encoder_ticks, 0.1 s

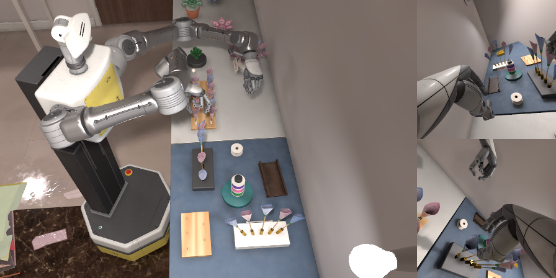R joints 110 -1 -86 93 -118 101 -82, 434 189 252, 20 -35 -92, 97 20 14, 47, tips 13 19 134, 26 82 135, 7 82 135, -11 44 71. L joints 30 68 -17 98 109 -64 -26, 622 366 244, -4 -34 -94, -64 73 -24, 4, tips 17 -36 122, 18 -65 124, 7 -47 80, -11 -44 71. Torso joints 744. Base. Camera 811 -779 1397, -20 57 -79, 96 29 -3
3302,2034,1072,3109,711,3201,1117,47,13,19,134,26,82,135,7,82,135,-11,44,71,2388,2821,1857,3168,3283,1316,1754,4,17,-36,122,18,-65,124,7,-47,80,-11,-44,71,744,0,0,2048

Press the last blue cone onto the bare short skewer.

3330,2047,1129,3142,754,3248,1112,47,13,19,134,25,82,135,7,83,135,-11,44,70,2390,2820,1855,3167,3281,1316,1755,4,17,-36,122,18,-65,124,7,-47,80,-11,-44,71,744,0,0,2048
